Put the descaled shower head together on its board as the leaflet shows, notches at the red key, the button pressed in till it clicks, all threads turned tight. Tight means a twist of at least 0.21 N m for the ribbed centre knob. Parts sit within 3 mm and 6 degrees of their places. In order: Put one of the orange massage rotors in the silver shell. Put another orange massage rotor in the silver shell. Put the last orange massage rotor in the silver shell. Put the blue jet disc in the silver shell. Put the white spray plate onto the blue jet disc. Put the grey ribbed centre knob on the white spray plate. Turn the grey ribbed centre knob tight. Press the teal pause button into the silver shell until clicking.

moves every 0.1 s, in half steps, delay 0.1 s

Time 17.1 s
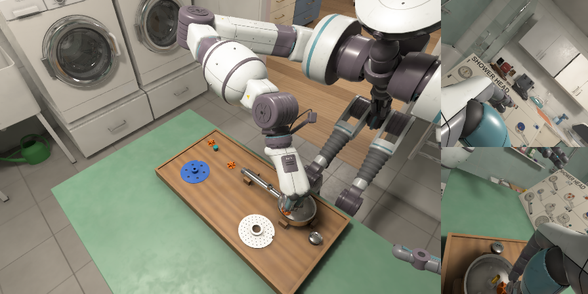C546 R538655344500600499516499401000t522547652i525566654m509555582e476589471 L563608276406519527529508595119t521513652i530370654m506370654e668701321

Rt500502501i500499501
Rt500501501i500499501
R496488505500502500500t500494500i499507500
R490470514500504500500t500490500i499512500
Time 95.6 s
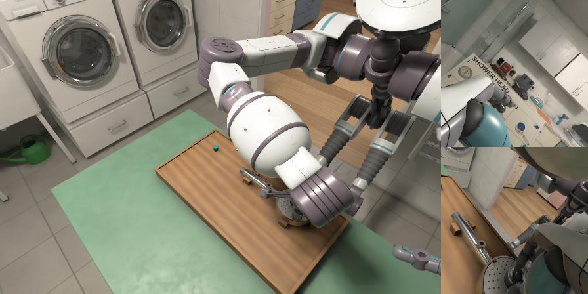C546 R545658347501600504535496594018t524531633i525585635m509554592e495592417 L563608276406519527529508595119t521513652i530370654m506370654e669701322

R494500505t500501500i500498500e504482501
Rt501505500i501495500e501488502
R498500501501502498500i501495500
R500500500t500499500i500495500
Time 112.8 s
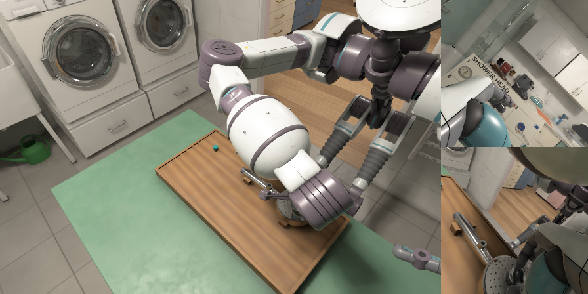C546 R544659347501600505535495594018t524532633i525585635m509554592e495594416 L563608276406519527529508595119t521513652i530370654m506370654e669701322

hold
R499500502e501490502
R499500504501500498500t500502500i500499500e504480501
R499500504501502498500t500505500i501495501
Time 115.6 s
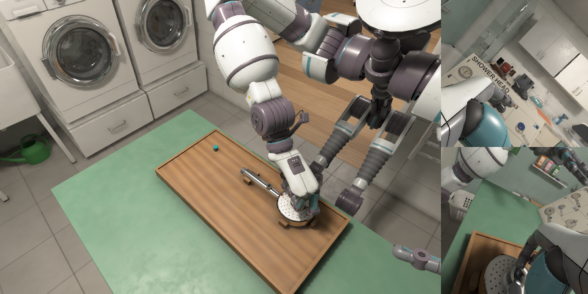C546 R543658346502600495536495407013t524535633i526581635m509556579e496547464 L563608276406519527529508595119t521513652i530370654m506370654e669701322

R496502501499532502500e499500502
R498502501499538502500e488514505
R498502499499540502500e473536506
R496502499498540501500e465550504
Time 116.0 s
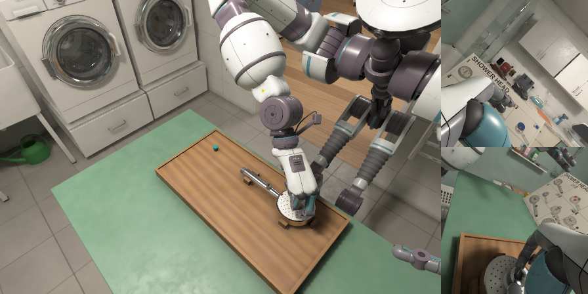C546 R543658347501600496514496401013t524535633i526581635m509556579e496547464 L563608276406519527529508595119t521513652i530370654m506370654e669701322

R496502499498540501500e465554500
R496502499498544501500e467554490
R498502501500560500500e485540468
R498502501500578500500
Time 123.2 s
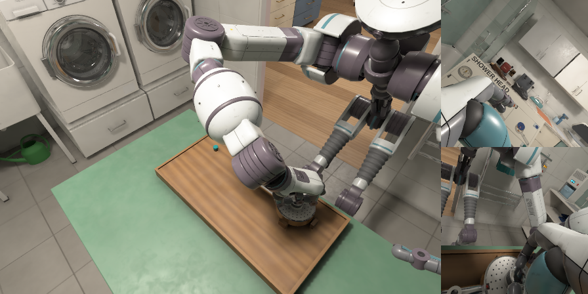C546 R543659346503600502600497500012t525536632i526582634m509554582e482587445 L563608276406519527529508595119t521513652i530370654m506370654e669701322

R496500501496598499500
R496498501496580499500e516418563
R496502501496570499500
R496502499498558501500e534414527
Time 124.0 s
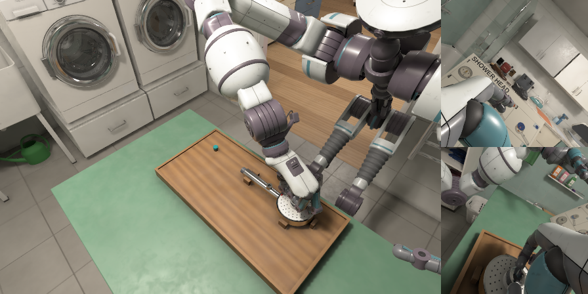C546 R542658346503600496550495414013t525535632i526582634m509555579e489557465 L563608276406519527529508595119t521513652i530370654m506370654e669701322

R496502501499532502500e541444489
R498502501501532502500e522468496
R498504501500532500500e509488499
R498504501500536500500e499500502
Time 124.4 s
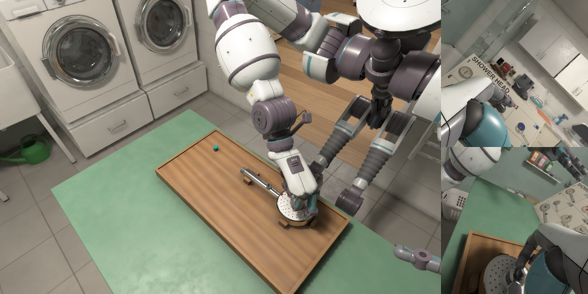C546 R542658347502600496530495405013t525536632i526582634m509555579e496547464 L563608276406519527529508595119t521513652i530370654m506370654e669701322

R498502499500538500500e486518504
R498502499499538502500e474538504
R496502499499538502500e466548502
R496502499499538502500e468550496
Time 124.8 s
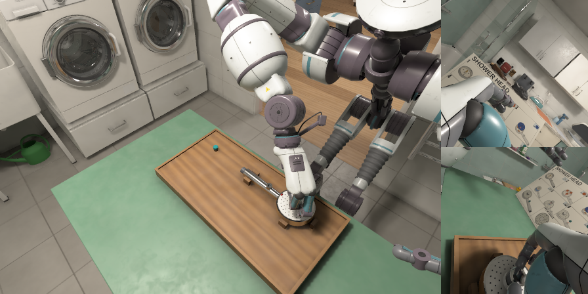C546 R542658347501600495504495400013t525535632i526582634m509555579e494550465 L563608276406519527529508595119t521513652i530370654m506370654e669701322

R498502499499548502500e467558486
R498502501500566500500e482548463
R498502501500582500500
R498502501499596502500e542478402
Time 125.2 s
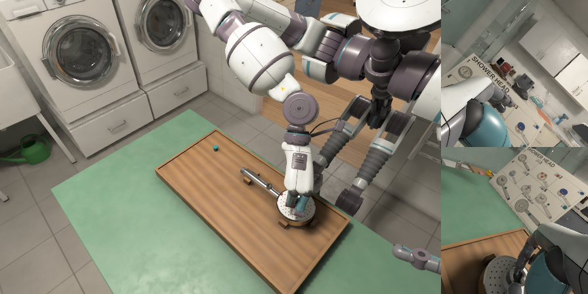C546 R542658347500600495470495405013t525535632i526582634m509555579e488560462 L563608276406519527529508595119t521513652i530370654m506370654e669701322

R500504500501608504500e562462379
R500502500501612504500
R500502500503612503500e551516375
R500502500503612503500
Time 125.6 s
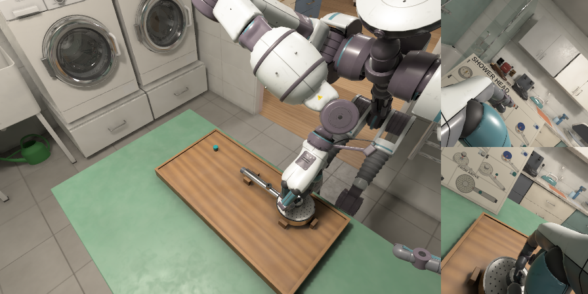C546 R543658347497600496414495449013t524535632i526581634m509555579e498556441 L563608276406519527529508596119t521513652i530370654m506370654e669701322

R502502501503612503500e551524394
R502502499503604503500
R504502499506592502500e542514431
R502500499506574502500e540496452
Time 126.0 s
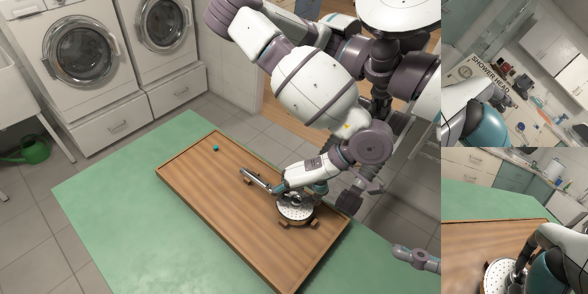C546 R543659348496600498403496524013t524535632i526581635m509555579e506561421 L563608276406519527529508595119t521513652i530370654m506370654e669701322

R502500499504556501500t501506498i501495498m500501500
R502500501502532499500t500503499i500498499m500501500
Rt500499500i500499500m500499500e509500492
Ri500500499m500499500
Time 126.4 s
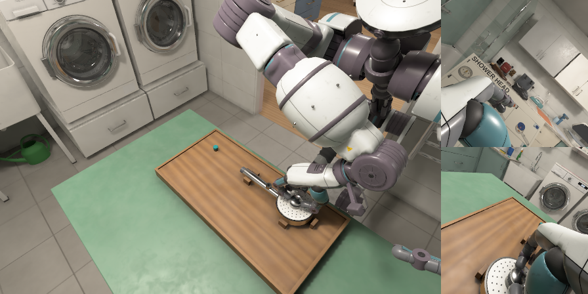C546 R543659347495600501421495561013t523535632i526582635m509556579e511561414 L563608276406519527529508596119t521513652i530370654m506370654e669701322

R502500501502498501500t500499500i500501500
R502500501502484501500t501499500
R499500502502464501500t501498500i500501500
R498500501501440498500e486484531
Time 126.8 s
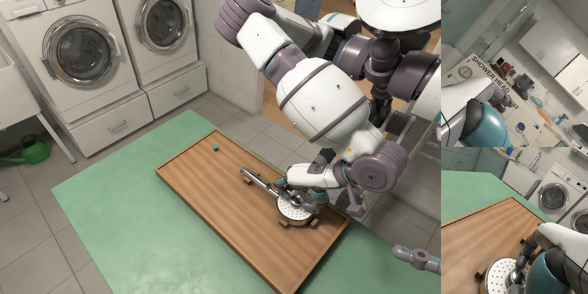C546 R544659347495600502419495558015t523533632i526584635m509555579e511561414 L563608275406519527529508595119t521513652i530370654m506370654e669701322

R498502501501420498500t500499500e468496544
R497500503500404500500e438520565
R497500503498392499500
R498502501499388498500e410548604
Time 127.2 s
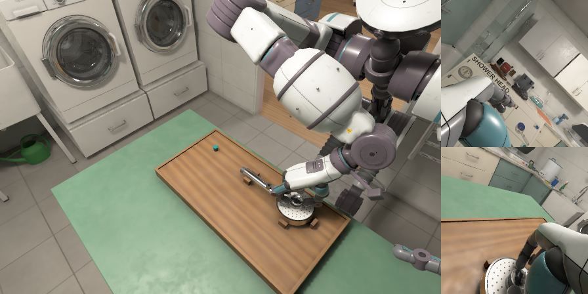C546 R543659347495600501401495508017t524532633i526584635m509555579e505561423 L563608275406519527529508595119t521513652i530370654m506370654e669701322

R498500499499386498500
R496502499499386498500
R498498499497386497500e431542638
R498498499497396495500
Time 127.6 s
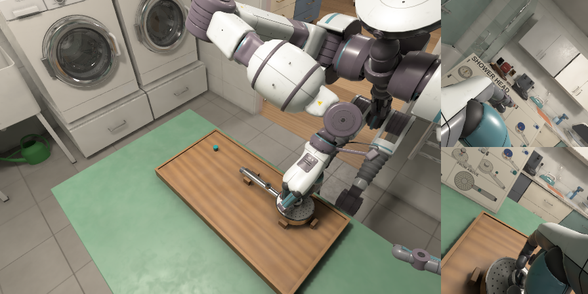C546 R542659347496600498425495434018t524531633i526584635m509555579e488570444 L563608276406519527529508595119t521513652i530370654m506370654e669701322

R498498499497406495500t499501499e460538605
R497502497499416496500
R497500497499426496500e482520559
R497500495499436496500t498501500
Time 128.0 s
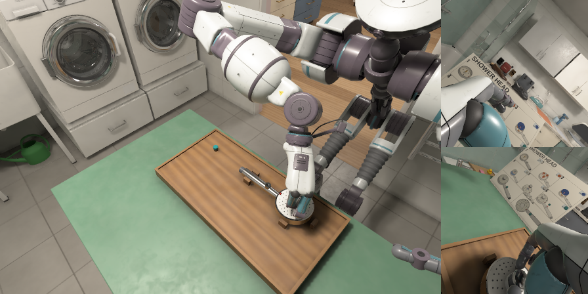C546 R543659347498600496484496401018t524532632i526584635m509555579e480576464 L563608276406519527529508595119t521513652i530370654m506370654e669701322

R497500495499442496500t498501500
R497500495499442496500
R498500493499442496500e479566508
R500500492499442496500t498501499e474600496
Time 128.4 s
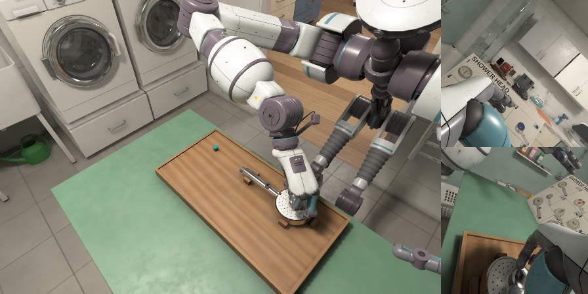C546 R543659347500600496527496404018t524532633i526584635m509555579e478579470 L563608276406519527529508595119t521513652i530370654m506370654e669701322

R500502494501442496500e477604485
R500500494501438496500
R502498494501430496500t498501500
R503500497501424496500e502560444
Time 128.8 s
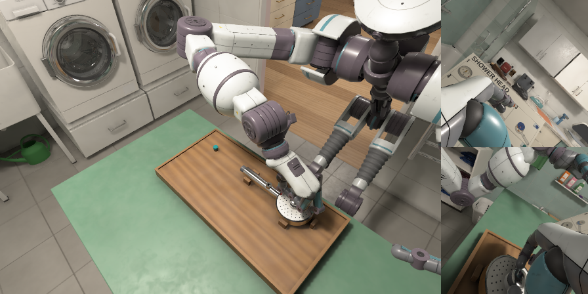C546 R542659346502600496564496423017t523532632i526584635m509555579e474598468 L562608276406519527529508595119t521513652i530370654m506370654e669701321

R503502497502416499500
R504500495502402499500
R505504497504390499500t501500500m500500501e530540382
R506500495502386499500
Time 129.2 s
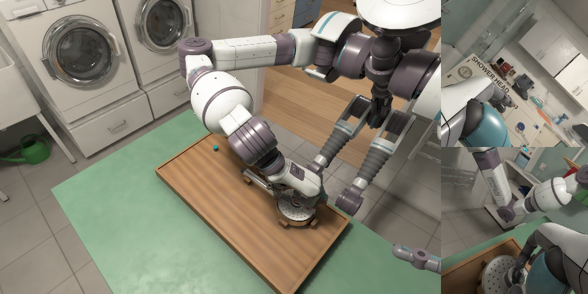C546 R543659346504600498596495472016t522533632i526584635m509555579e476610454 L563608276406519527529508595119t521513652i530370654m506370654e670700323

R507498498504390501500t501499500e548496379
R506498500504402501500e549476394
R504496501504418501500
R502498501504438501500
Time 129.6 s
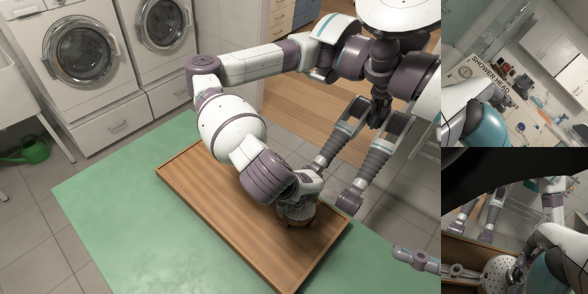C546 R544659346505600501588495546017t523532632i526585635m509555580e484611432 L563608275406519527529508596119t521513652i530370654m506370654e669700322

R500500500503458503500e523494459
hold
R500498500501494502500
hold
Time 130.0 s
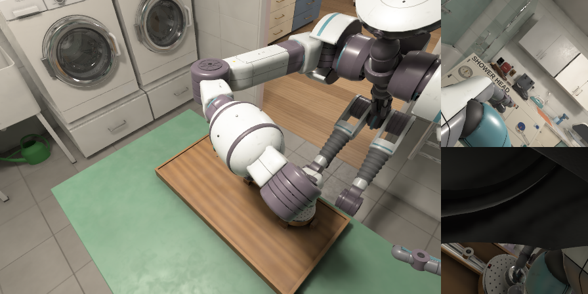C546 R544659346503600503569495572018t523532632i526585635m509555580e488610423 L563608275406519527529507595119t521513652i530370654m506370654e669701322

R500500500
Re499492502
Re501470502
Re503452503
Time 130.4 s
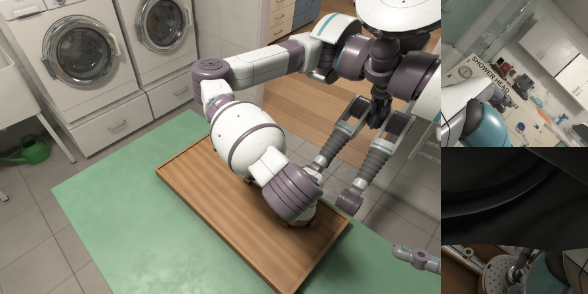C546 R544659346503600504569495572018t523532632i526585635m509555580e488609423 L563608276406519527529508595119t521513652i530370654m506370654e669701322

Re508440500
R499502502i500499499e508446500 Le499500502
Re506460502
R499504502501500498500
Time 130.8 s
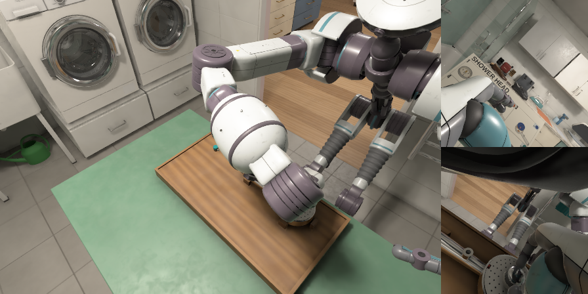C546 R544658346502600504569496572018t523532632i526585635m509555580e490598423 L563608276405519527529508595119t521513652i530370654m506370654e669700322

Ri500499500
hold
hold
R499500502i500499500
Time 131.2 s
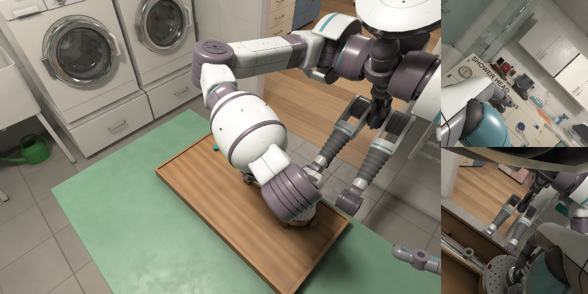C546 R544659346503600504569495572017t523532632i526584634m509555580e490597423 L563608276406519527529508595119t521513652i530370654m506370654e669701322

R499500504t501500501i500501501m500499513
R499500504t501504501
hold
R500500500500502500500t501502500
